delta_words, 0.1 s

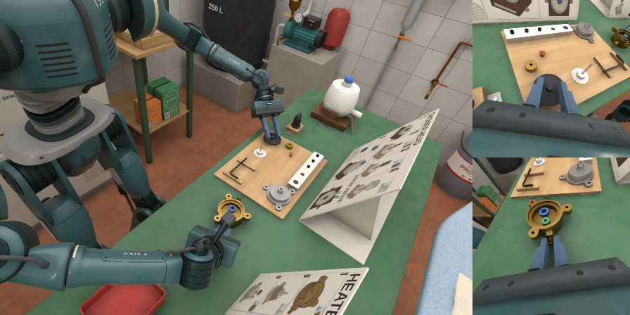R 43 634 397, 27 60 75, 94 0 -34, 11. L 204 616 792, 27 59 -76, -94 0 -35, 30. Base. Camera 652, 8 68 73, 99 -12 0

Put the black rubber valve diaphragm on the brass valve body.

R right 0 tipaway 0 close 11 L up 1 tipaway 0 close 23
